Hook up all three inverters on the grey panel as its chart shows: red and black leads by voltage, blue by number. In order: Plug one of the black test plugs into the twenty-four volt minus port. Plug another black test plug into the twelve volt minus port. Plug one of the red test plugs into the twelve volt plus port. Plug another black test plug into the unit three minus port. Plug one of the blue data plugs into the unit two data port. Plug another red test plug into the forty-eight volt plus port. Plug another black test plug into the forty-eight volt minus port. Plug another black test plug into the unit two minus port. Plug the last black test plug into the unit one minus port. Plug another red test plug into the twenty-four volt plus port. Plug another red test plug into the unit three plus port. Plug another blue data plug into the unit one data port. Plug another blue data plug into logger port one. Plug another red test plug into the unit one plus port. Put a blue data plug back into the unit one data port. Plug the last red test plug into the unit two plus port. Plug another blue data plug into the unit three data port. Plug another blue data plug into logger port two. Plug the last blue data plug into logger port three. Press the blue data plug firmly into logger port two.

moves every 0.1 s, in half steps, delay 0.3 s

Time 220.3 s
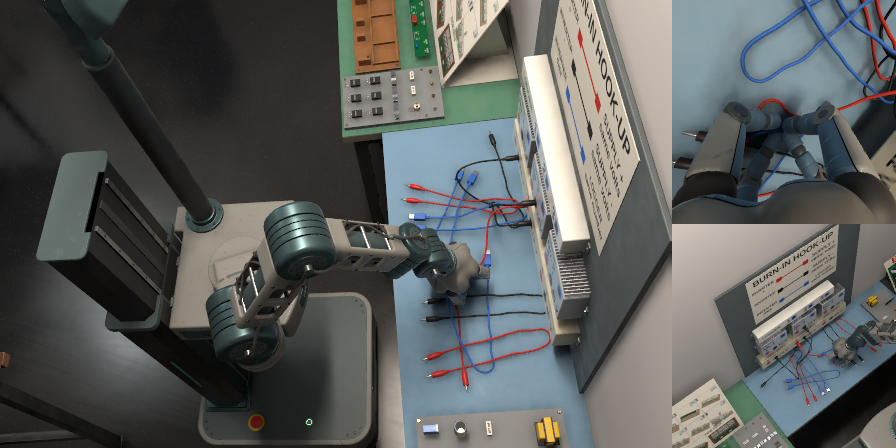C560 R514838402530593521595474481008t500481653i511500650m500508649r485500652e448726371

R500464500t500514493i485500490m500487491r518498490
R500470500r518498490
R500482500r518498490
Rr518498490
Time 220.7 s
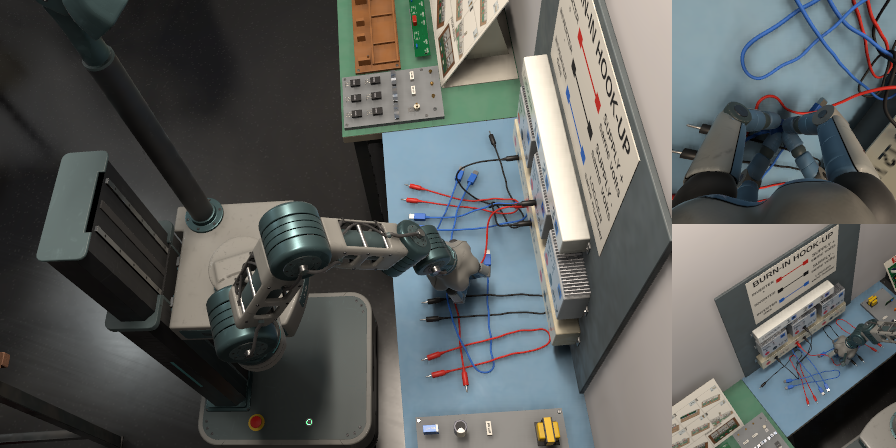C560 R514833401530593521595474480008t500481654i510500650m500508650r484500653e445723370

Rr518498490
Rr518498490
Rr518498489
R498492493504504498500r518497489
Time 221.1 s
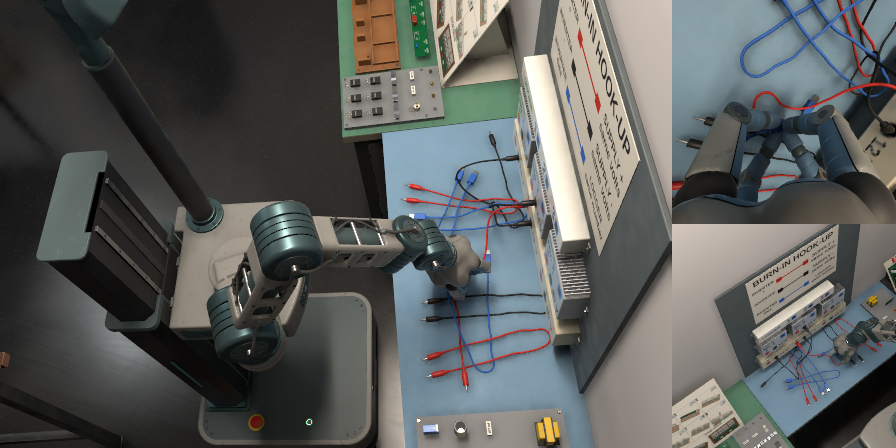C560 R514830401529593521595474480009t500481654i511500650m500508650r484500653e444722370

R496476483513512495500r518497490
R491450465528524493500r518497490
R486424447545538489500r518497490
R484404431559546489500t501516491i483500488m500485489r520497488
R481394423568548491500t501519489i479500485m500481486r524497485
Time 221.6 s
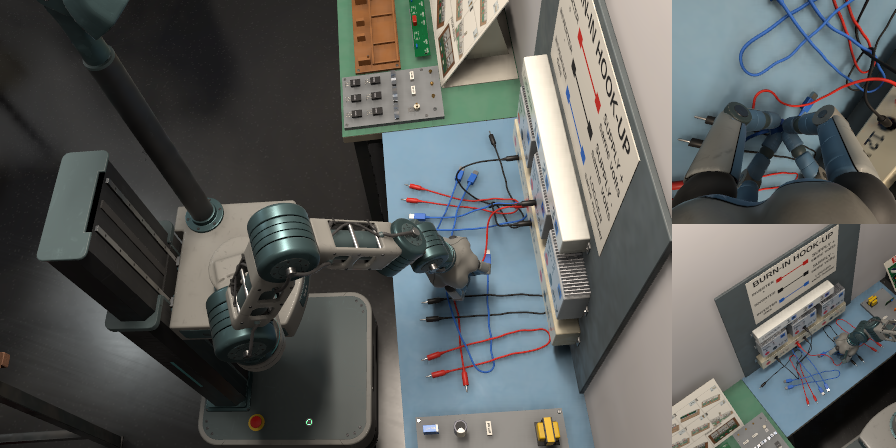C560 R514827399533591525593474473009t500481654i511500650m500508650r484500653e438720366

R494398424576546494500t501522486i475500481m500477482r528497481
R512406427582544496500t501523485i474500479m500476480r529497479e477518436
R541418429589540500500m500476481r529497480e521540424
R565428432596534504500t501523486r529497480
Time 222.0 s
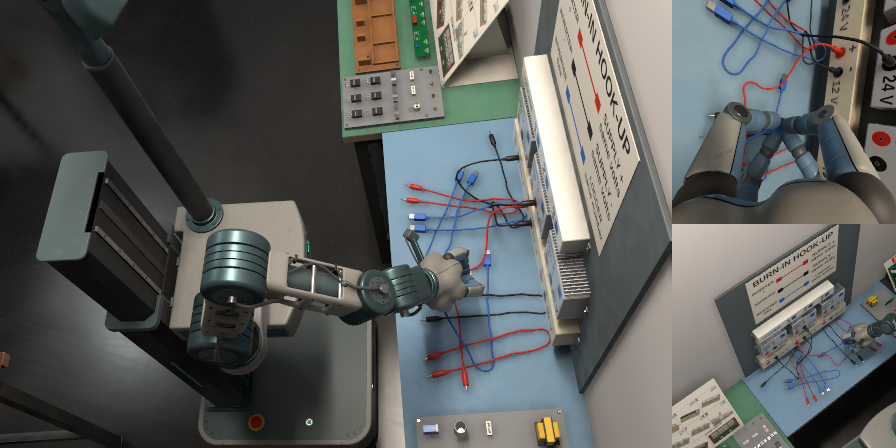C560 R511807386550573546576487437008t500481654i511500650m500508649r485500653e421717353

R584442438598526505500t501523486r529497480
R591456450592520506500t501523486r529497480
R583472465577512505500r529497480
R574490481555506505500r528497480
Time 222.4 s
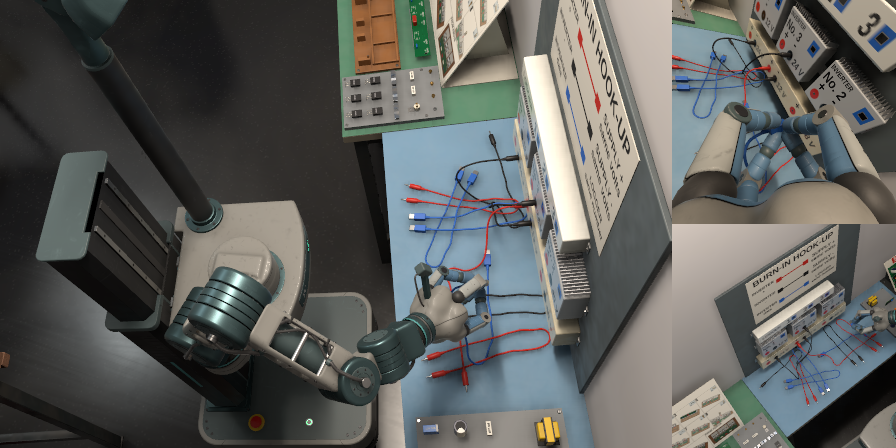C560 R521789372565537566556535425008t500481654i510500650m500508649r485500653e431728337

R559502492536502503500r528496480
R541506500521502500500t501523485r528496480
R523506502511502499500t501523485r528496480
Rt500522488i475500482m500477483r531500478
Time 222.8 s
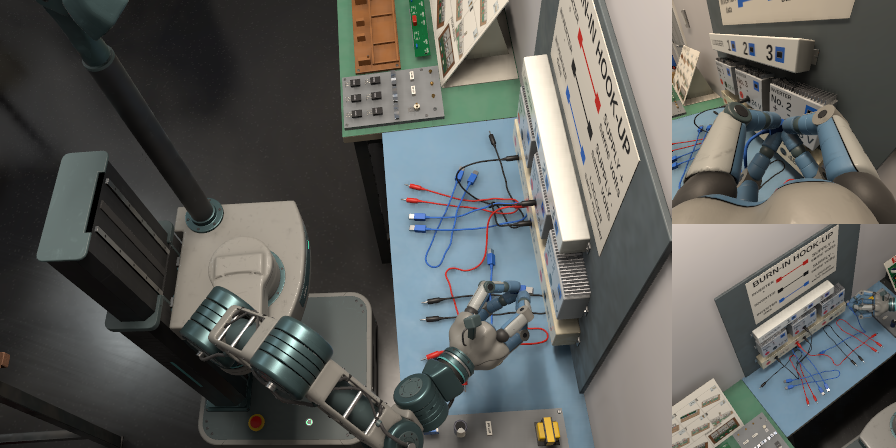C560 R537784366569508572548569446008t500481654i510500650m500508649r485500653e449741328

Rt500517491i481500488m500483489r524500484
R501500501t500515492i483500489m500485490r522500486
Rt500516492r523500486
Rm500484490
